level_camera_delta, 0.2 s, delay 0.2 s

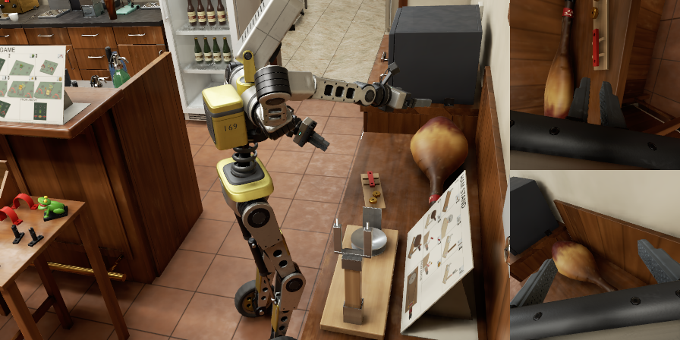R 398 664 1404, 80 34 48, 51 0 -86, 108. L 166 998 1743, 75 47 -46, -40 88 26, 15. Base. Camera 1122, -6 53 85, 99 11 0

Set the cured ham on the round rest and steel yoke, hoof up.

R500500500500500500500 L499500500 B508499357
